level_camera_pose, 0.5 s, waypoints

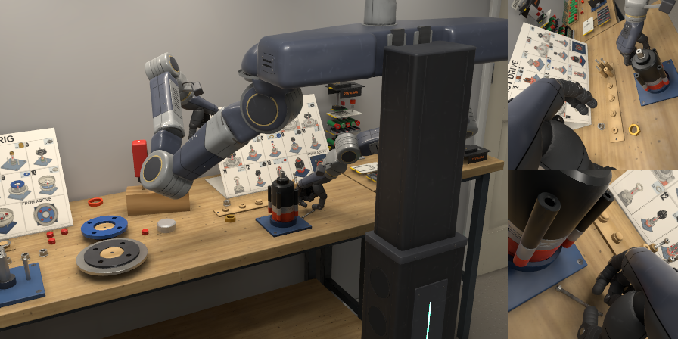R 151 727 1563, 1 100 -1, -80 2 60, 7, tips 18 32 106, 18 63 108, 7 44 74, -10 41 66, -21 39 60. L -139 469 1464, 0 100 0, -73 1 -68, 77, tips 15 -1 124, 23 -93 125, 6 -92 125, -10 -40 66, -22 -39 60. Base. Camera 743, -1 36 93, 100 2 0
R538682641501600499420502560007t500500500i500500500m500500500r500500500l500500500 L465617616500600500427501432077t500500500i500500500m500500500r500500500l500500500 B500500500

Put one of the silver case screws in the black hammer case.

R537687640501600499419502559007t500500501i500499500m500500499l500500499 Li501500500
